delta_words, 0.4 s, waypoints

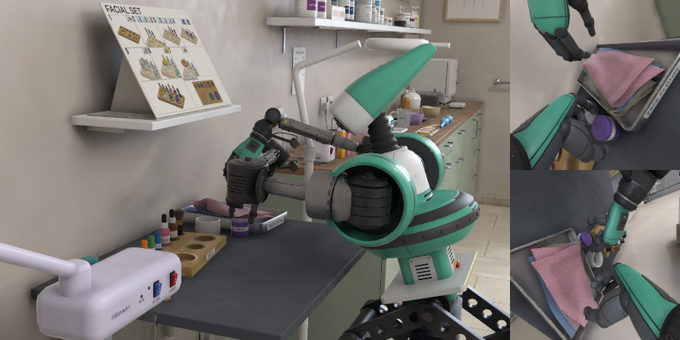R -42 437 2146, -41 87 28, -31 15 -94, 36, tips 15 21 124, 21 72 125, 4 73 125, -12 72 122, -27 75 109. L -29 506 1974, -16 97 -17, 70 -1 -72, 44, tips 15 -7 124, 15 -87 125, 7 -44 74, -10 -40 66, -22 -39 60. Base. Camera 1343, 0 18 98, 100 -2 0

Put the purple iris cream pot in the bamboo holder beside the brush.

R right 27 up 1 away 1 tipaway 1 ccw 2 tipright 3 open 1t500499500i500500500m500500500r500500500l500500500 L down 13 tipaway 1 ccw 1 open 1t500500500i500500500m500500500r500500500l501500500 B500500500
